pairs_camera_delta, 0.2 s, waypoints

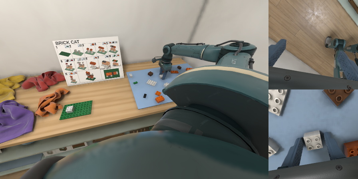R 219 -107 708, 1 69 72, -19 -71 68, 46. L -550 299 44, 0 69 72, 72 -50 48, 110. Base. Head -44 46. Camera 464, 0 -69 -72

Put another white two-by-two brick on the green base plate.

R: position x=+1 y=-1 z=+0 rotation rx=-0.2 ry=+0.1 rz=-0.1 grip=-40 | base forward=+0 left=+0 turn_left=+0.0 | head pan=+0.1 tilt=+0.0
